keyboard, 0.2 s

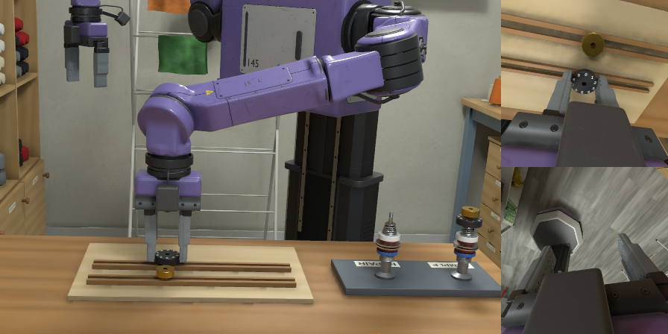R -350 202 1489, 0 100 0, -74 0 68, 94. L -106 385 962, 0 100 0, -100 0 -7, 37. Base. Camera 420, 1 25 97, 100 -5 0

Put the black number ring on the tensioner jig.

L> d19 r28 s1 x37
